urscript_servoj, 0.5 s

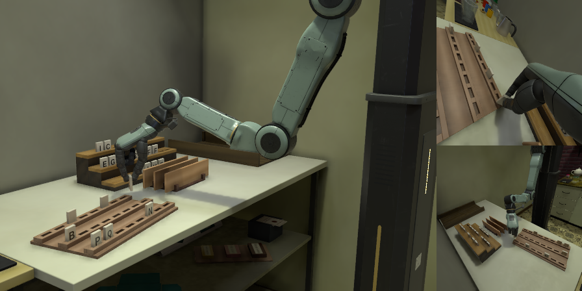R joints -13 15 97 23 -79 -35, 612 220 85, 3 4 -100, 64 77 5, 0, tips 19 45 149, 22 68 151, 8 53 78, -13 50 69. Torso joints 647. Base. Camera -456 1198 477, 59 -78 -20, -80 -60 1
servoj([-0.2221, 0.2609, 1.6853, 0.4084, -1.3779, -0.6142])
rq_move(255)
set_thumb([0.019, 0.045, 0.149])
set_index([0.022, 0.068, 0.151])
set_middle([0.008, 0.053, 0.078])
set_ring([-0.013, 0.050, 0.069])
set_torso([0.647])
set_base([0.000, 0.000, 0.0000])

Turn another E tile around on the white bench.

servoj([-0.1506, 0.4387, 1.4012, 0.6108, -1.4911, -1.0314])
set_thumb([0.020, 0.054, 0.147])
set_index([0.023, 0.060, 0.149])
set_base([0.000, 0.000, 0.0001])
